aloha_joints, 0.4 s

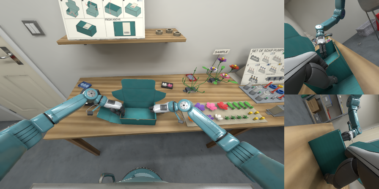R joints 31 28 -39 88 78 -48 -84, 503 -83 20, 44 25 -87, -8 97 24, 6, tips 16 36 123, 21 58 124, 5 57 123. L joints 51 39 -60 77 108 -61 -69, 462 136 34, -11 -25 -96, -10 97 -24, 0, tips 15 -44 124, 16 -57 126, 7 -46 62. Torso joints 312. Base. Head 0 48. Camera 144 0 586, 67 0 -74, 0 -100 0
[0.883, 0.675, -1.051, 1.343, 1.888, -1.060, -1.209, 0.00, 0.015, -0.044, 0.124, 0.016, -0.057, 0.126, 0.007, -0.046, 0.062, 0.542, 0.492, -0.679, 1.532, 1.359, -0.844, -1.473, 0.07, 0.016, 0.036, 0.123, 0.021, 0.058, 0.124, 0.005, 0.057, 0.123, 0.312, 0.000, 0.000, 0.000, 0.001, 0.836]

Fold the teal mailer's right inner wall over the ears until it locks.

[0.882, 0.667, -1.057, 1.327, 1.885, -1.064, -1.213, 0.00, 0.017, -0.050, 0.122, 0.017, -0.047, 0.123, 0.006, -0.045, 0.063, 0.534, 0.477, -0.674, 1.480, 1.407, -0.837, -1.565, 0.00, 0.013, 0.038, 0.122, 0.021, 0.060, 0.125, 0.005, 0.056, 0.123, 0.311, 0.000, 0.000, 0.000, 0.000, 0.833]
